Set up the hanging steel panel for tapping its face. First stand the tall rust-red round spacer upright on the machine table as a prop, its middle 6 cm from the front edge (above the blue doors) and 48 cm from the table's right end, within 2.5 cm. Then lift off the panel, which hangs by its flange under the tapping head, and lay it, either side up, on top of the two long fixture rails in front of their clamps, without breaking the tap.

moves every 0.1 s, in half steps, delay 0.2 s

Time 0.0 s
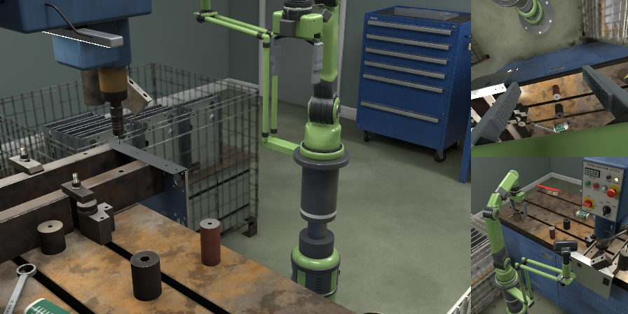C524 R536590568500600500573500432104

hold
R498504496
R492512490499502502500
R483526479497504505500
R474540467493504507500
R463556455490506510500
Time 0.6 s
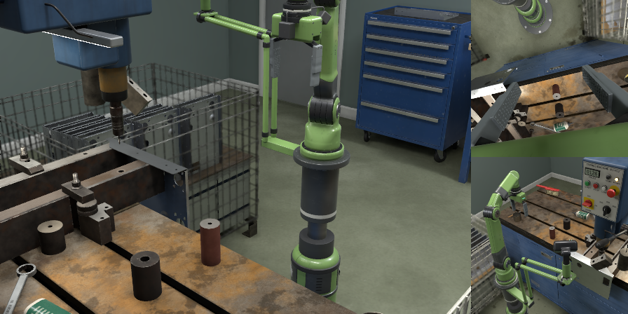C524 R535592567499600499572500431104

R454566447488508514500
R452574440488508514500
R450574442488508514500
R449576443488508514500
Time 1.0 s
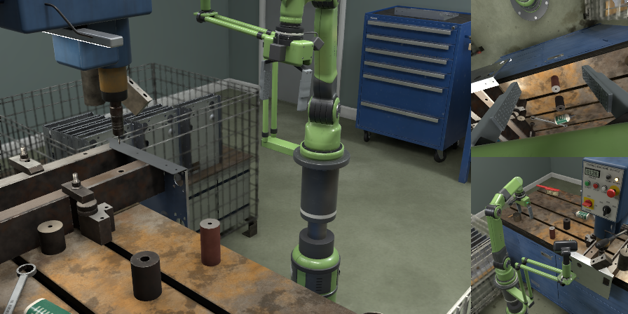C524 R526604557491599493569501428104

R447576447487508515500
R446576451488506514500
R445578453488506514500
R444582454488508514500
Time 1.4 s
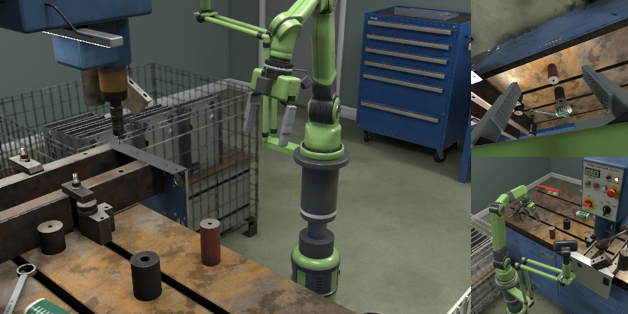C524 R516620545480597485565502424104

R443582459488508514500
R443580463489506512500
R440582464489506512500
R445574467489506512500
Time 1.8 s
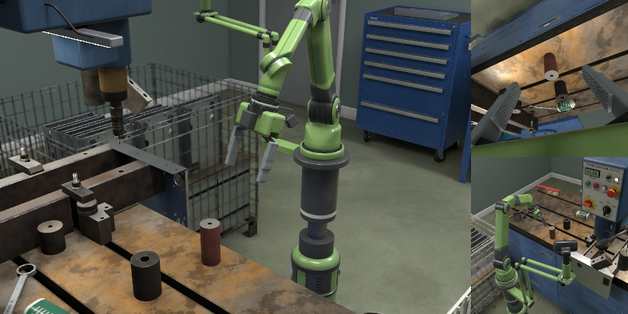C524 R504638535471593479560501420104

R453566473490504510500
R465548481494504508500
R477532487497502505500
R488514492
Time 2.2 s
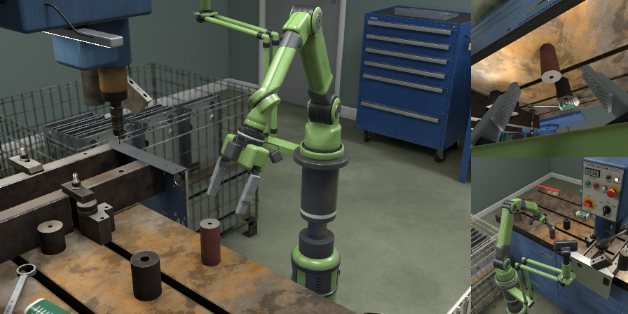C524 R493654529463589474557500418104

R495506497499500502500
hold
hold
R500500500
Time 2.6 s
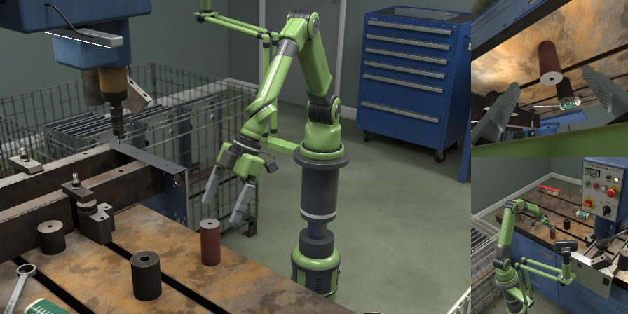C524 R491656528461588473557500418104

R497508498
R492520494
R482538488
R477552484
R474560482
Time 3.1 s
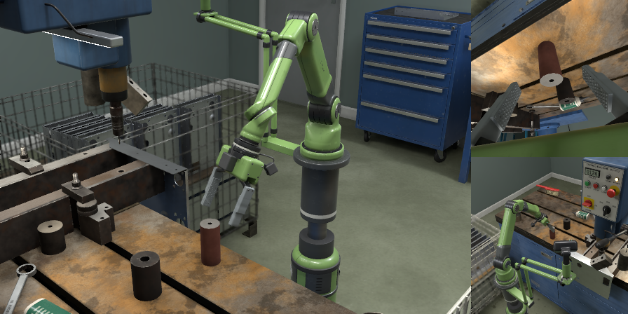C524 R490659527461588473557500418104

R472560481
R475552483
R483542486
R488528492
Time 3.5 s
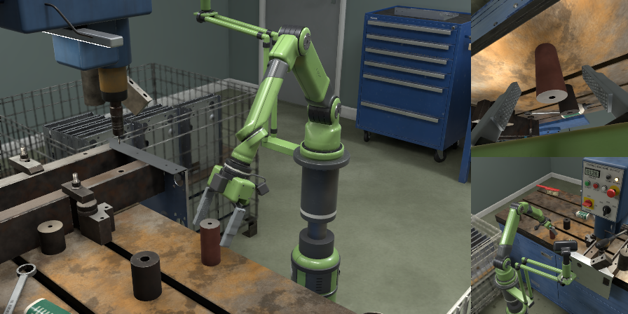C524 R485670523461588474557500418104

R492516494
R495506497
R498502499
hold
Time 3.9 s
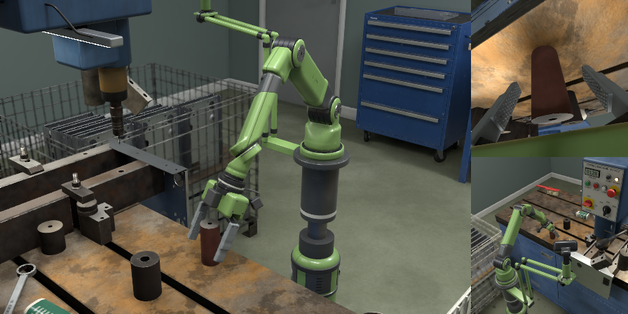C524 R482676521461588473557500418104

hold
R502500501500500500460
R502500501500500500460
R500500500500500500460
R500500500500500500460
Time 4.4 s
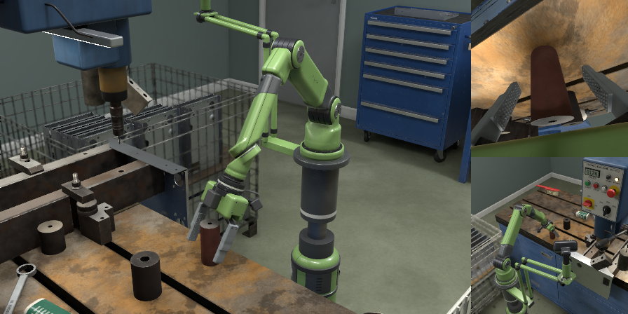C524 R482677521461588473557500418104

R500500500500500500460
R500500500500500500460
R500500500500500500460
R500500500500500500460
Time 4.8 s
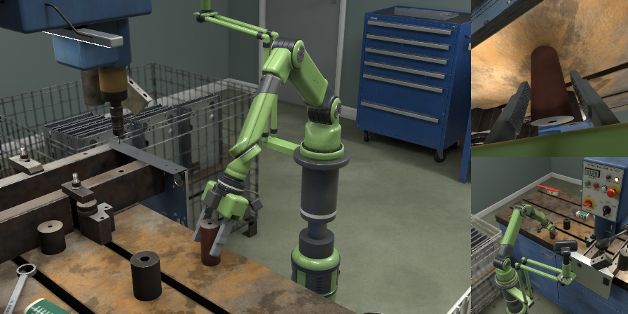C524 R482677521461588473557500418057

R500500500500500500490
R500500500500500500490
R498494499500500500490
R497484501500500500490
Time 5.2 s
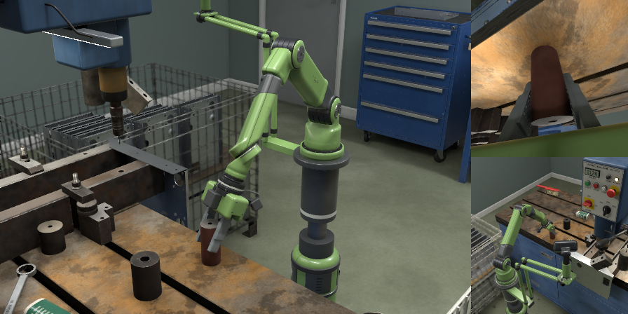C524 R482677521461588473557500418042

R489472509500504500500
R475462522499508502500
R456462540499514502490
R439470560499524502490
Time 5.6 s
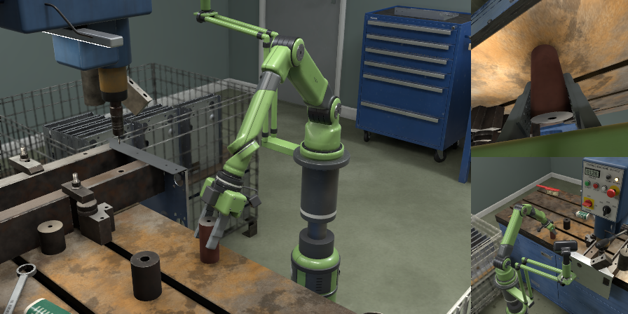C524 R480674523461589475555500416043

R426482575500532500490
R423490580500534500500
R421492579500534500500
R421492579500534500500
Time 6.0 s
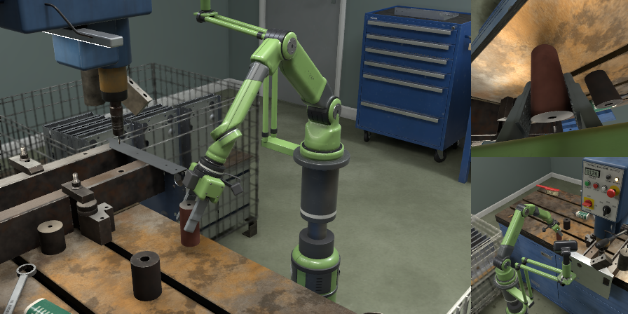C524 R467670536457589482539500408044

R421494579499534502500
R422494578499532502500
R424494579500532500500
R425492577500532500500
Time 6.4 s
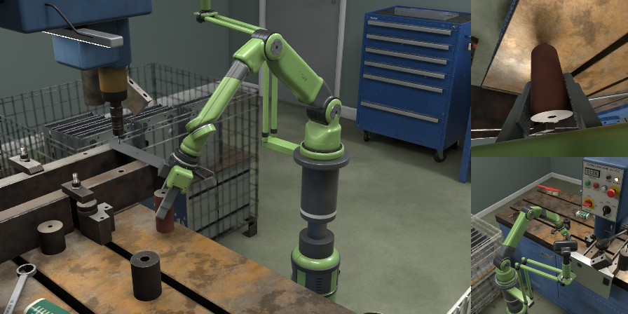C524 R450671553454588493514500401044

R434496568500528500500
R444500556500524500500
R461506539500516500500
R477510523501508503500
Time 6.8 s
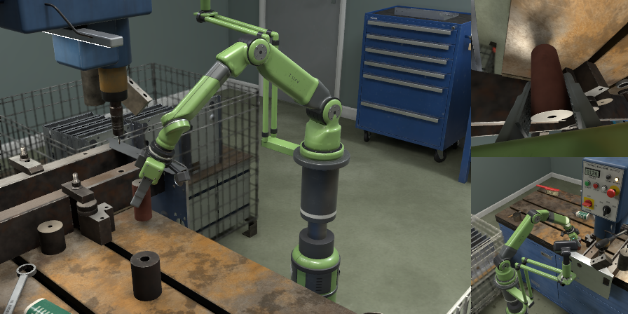C524 R434671569454589503492500400044

R487514513
R492514509500500500500
R494508505
R498502503
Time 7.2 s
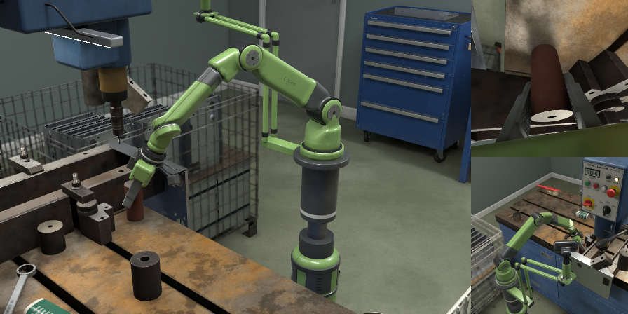C524 R429675574453588506487500401044

R502510501
hold
hold
hold
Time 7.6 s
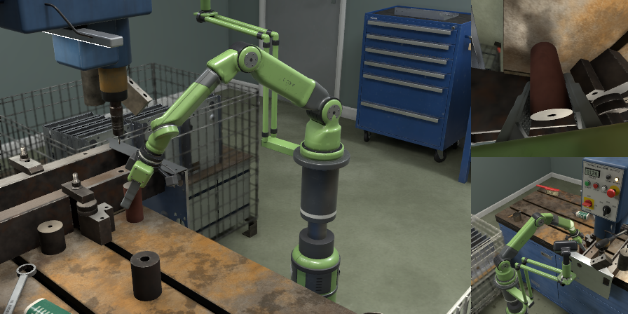C524 R428676574453588506487500401044

R501510503500500500535
hold
hold
hold
hold
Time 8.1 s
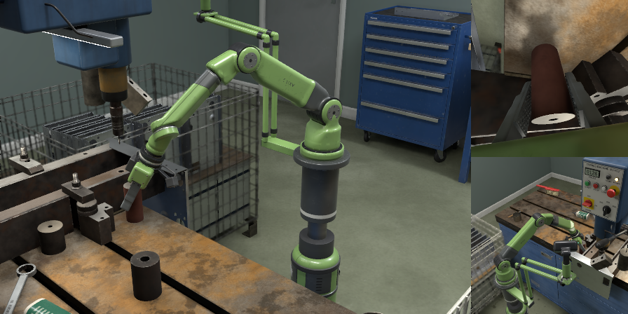C524 R428677575453588506487500401055

hold
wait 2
R503486499
R506470499
R508444498
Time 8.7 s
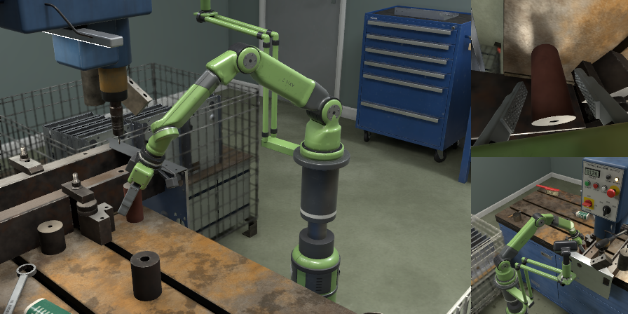C524 R428677575453588506487500401079

R511424498
R512416504498502499500
R513422513499506497500
R507438532499512497500
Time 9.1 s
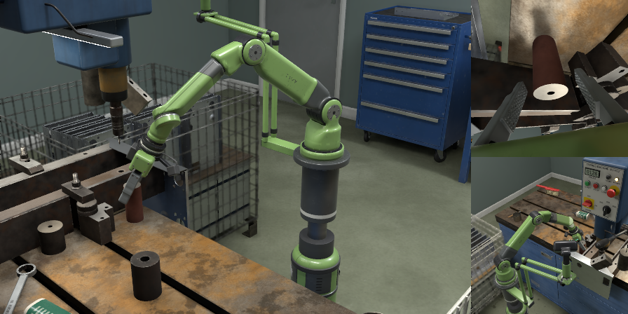C524 R430666574453588506487500401079

R506456548498518496500
R504476568499526494500
R502492582497532493500
R500502588497534493500
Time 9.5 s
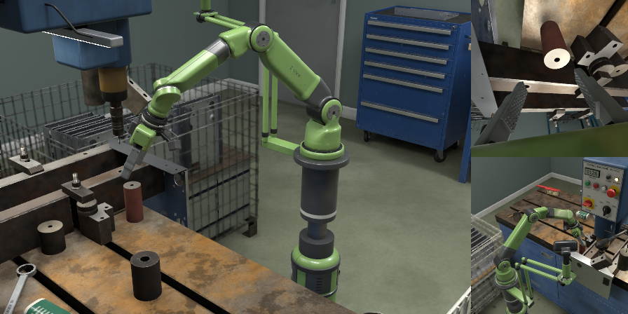C524 R432652580455589509479499402079

R500506592497536493500
R500506592497536493500
R500504592496536492500
R499504582497532493500
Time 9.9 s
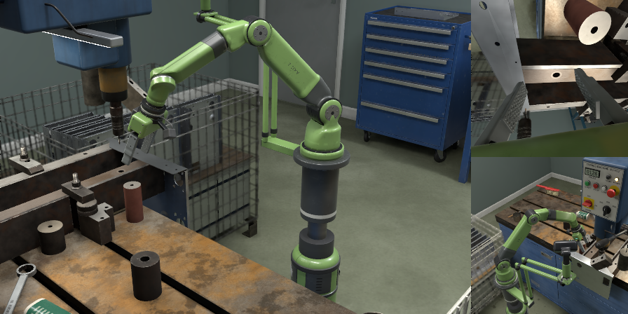C524 R432652599463591517456499410079

R501504569499526494500
R502504547499518494500
R500502529499512497500
R498500513
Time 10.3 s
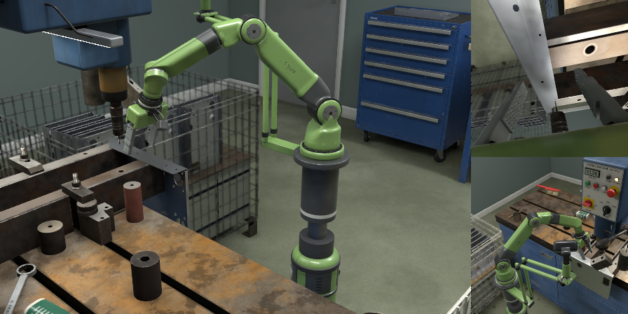C524 R432653616472594522436499423079

R499500504
hold
hold
R499508502
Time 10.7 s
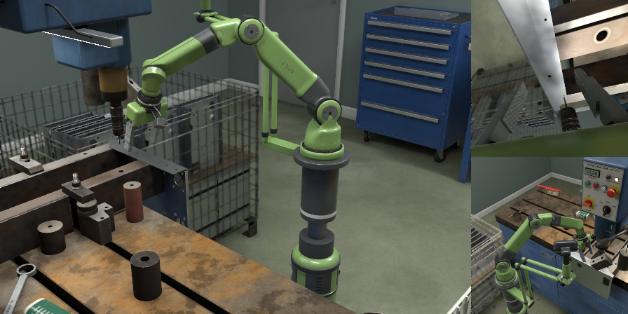C524 R432653620475594523432500427079

R496516502
R493530507
R489542512
R488550514
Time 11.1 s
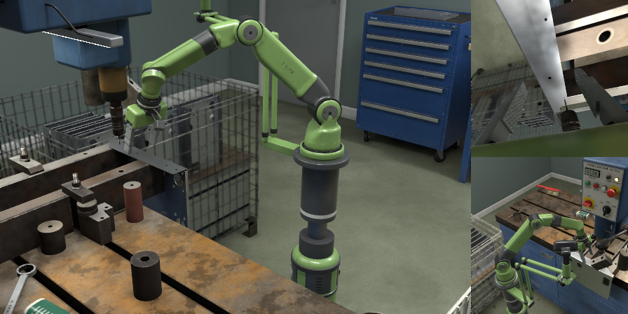C524 R432655621475594523432500427079

R485552514
R487552513
R487548513
R489540512
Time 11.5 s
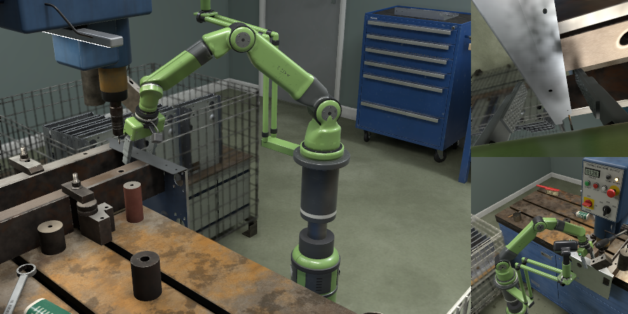C524 R429666624475594523432500427079

R492532509
R494522505
R496512502500500500500
R499504502
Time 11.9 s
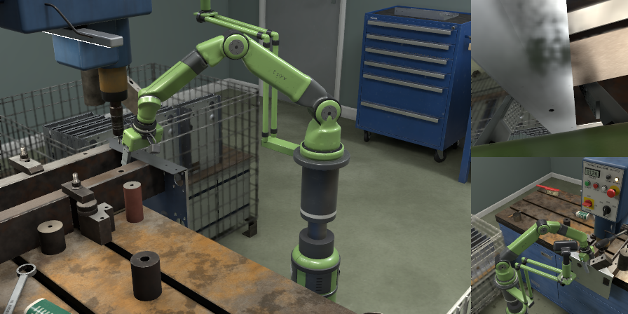C524 R427674626475594523432500427079

hold
R500502500500500500460
R500500500500500500460
R500500500500500500460
hold
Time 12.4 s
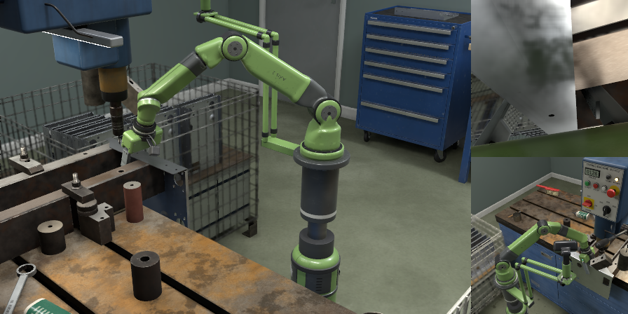C524 R427675626475594523432500427079

R500500500500500500460
R500500500500500500460
R500500500500500500490
R500500500500500500490
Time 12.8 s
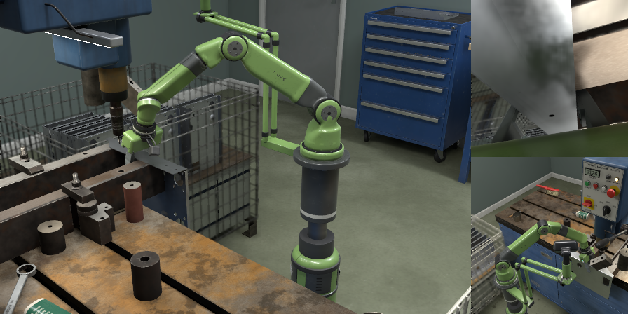C524 R427675626475594523432500427052

R500500500500500500490
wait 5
R500494500
R502488501
R505484503
R508482510
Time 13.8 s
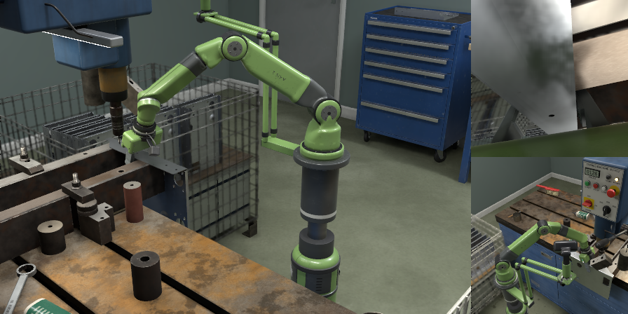C524 R427675626475594523432500427052

R518486520
R530484530
R539486539501500496500
R541488543
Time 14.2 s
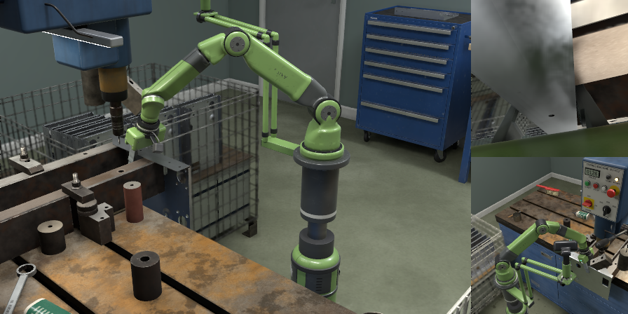C524 R429674629474594523432499427052

R545494543
R547492542
R552482533498502499500
R557468522497502501500
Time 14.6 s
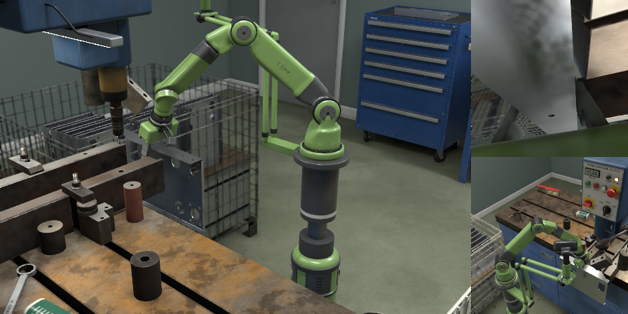C524 R438673638474594523432499426051

R559456514493502503500
R559450509492502504500
R558444504491502506500
R556440500492502509500
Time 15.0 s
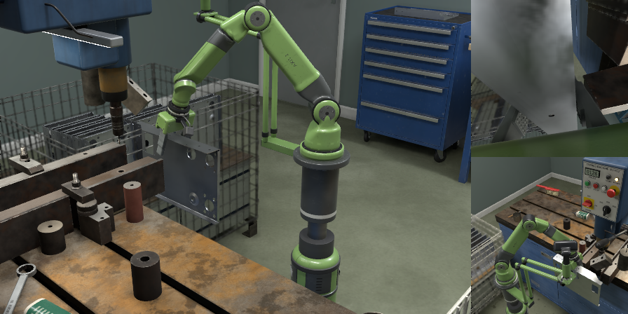C524 R450667643472594519432494427051

R551434496488502511500
R548432494488502511500
R543430491487502513500
R540428488484502516500
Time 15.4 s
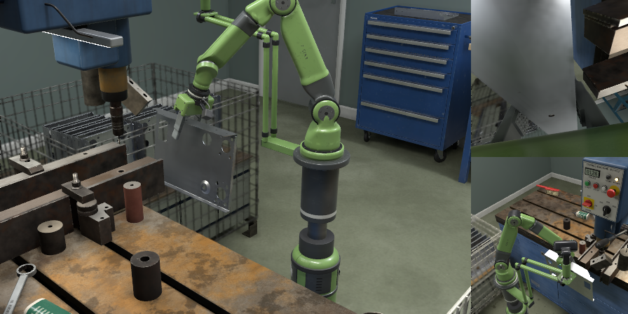C524 R461655643465593512432483429052

R535426488483500518500
R532426485483500518500
R527426482480500518500
R525428478478498521500
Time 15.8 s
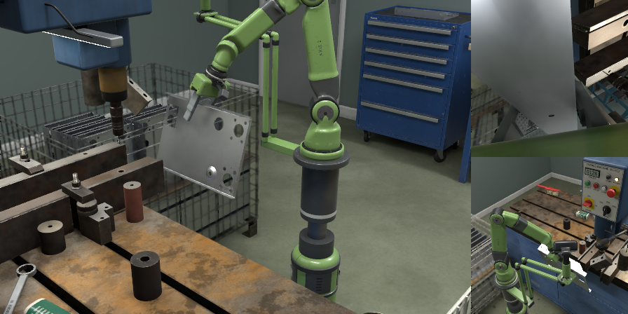C524 R470641640454589501435467432051

R519434476478498521500
R513440475476496520500
R506448470474494521500
R499452466474494523500
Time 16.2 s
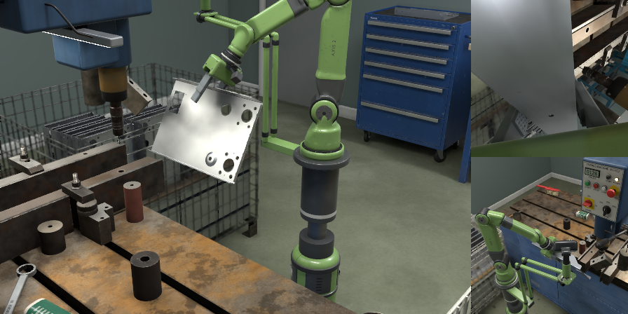C524 R474627636442580487442448437051

R491466460475492522500
R483478454473488518500
R477490453474486516500
R473498455474488516500
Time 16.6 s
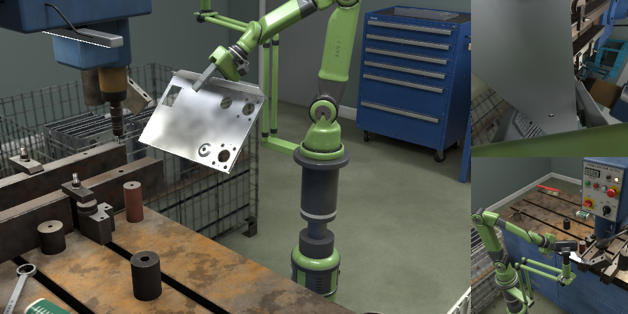C524 R474620628431566470456429445052

R472508456473488515500
R468516458471486514500
R468526461471488514500
R469532467468490515500
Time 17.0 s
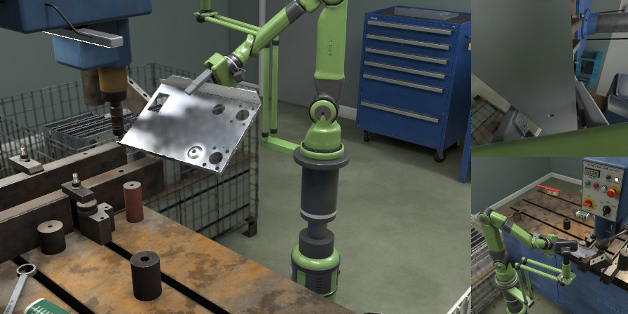C524 R468621618428551453471416454052

R474542470467490513500
R477548474467492513500
R480554479467496513500
R483554486467498513500
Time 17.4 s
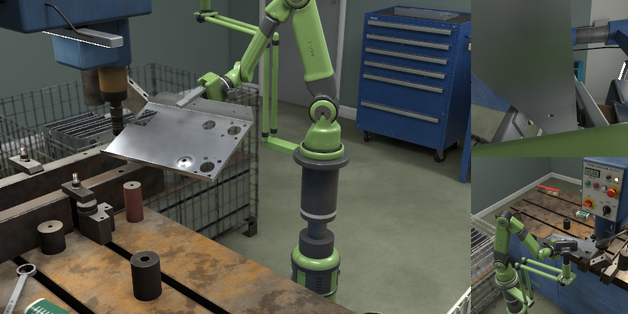C524 R461630612427532439484406469052

R490556490468500512500
R493552495469502513500
R494546498472504512500
R493540503474506509500
